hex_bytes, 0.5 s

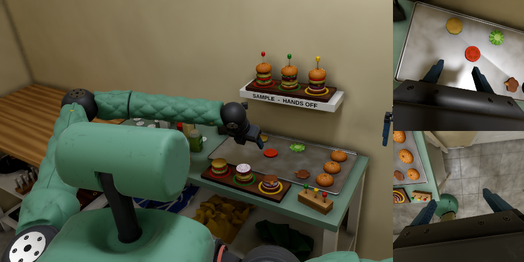R 503 581 825, 0 100 0, 89 0 -45, 110. L 116 739 1158, 31 84 44, 82 0 -57, 67. Camera 817, -6 49 87, 99 12 0

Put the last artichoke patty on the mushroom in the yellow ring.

800801800800800801000B4C6B8B5680080080062E
